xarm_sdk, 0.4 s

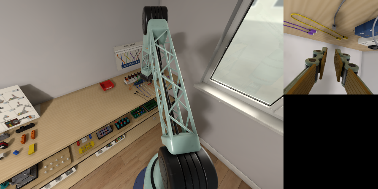R 790 -648 102, 34 -85 -40, 93 38 0, 20. Base. Camera 47 160 752, 59 -44 -68, -60 -80 0
arm.set_servo_cartesian([790.3, -648.1, 101.5, -179.3, 66.7, 112.7])
arm.set_gripper_position(97)
base.move(0.0, 0.0, 0.0)

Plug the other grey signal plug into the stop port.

arm.set_servo_cartesian([794.3, -662.8, 59.0, -180.4, 70.0, 118.5])
base.move(0.0, -0.1, 0.0)
